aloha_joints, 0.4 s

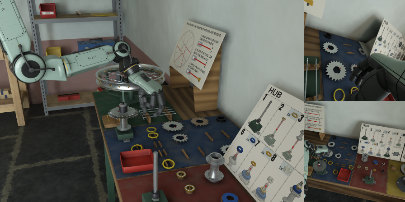R joints -24 6 90 -33 -79 63, 576 110 89, 0 -1 -100, 79 -62 1, 32, tips 20 30 149, 31 82 150, 8 82 150, -13 49 80. Torso joints 825. Base. Camera 402 -979 586, 15 91 -38, 99 -16 -1
[-0.419, 0.107, 1.576, -0.582, -1.384, 1.103, 0.28, 0.020, 0.030, 0.149, 0.031, 0.082, 0.150, 0.008, 0.082, 0.150, -0.013, 0.049, 0.080, 0.825, 0.000, 0.000, 0.000]

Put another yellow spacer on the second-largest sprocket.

[-0.425, 0.124, 1.458, -0.605, -1.322, 1.190, 0.29, 0.019, 0.030, 0.149, 0.031, 0.082, 0.150, 0.008, 0.082, 0.150, -0.013, 0.048, 0.079, 0.825, 0.000, 0.000, 0.000]
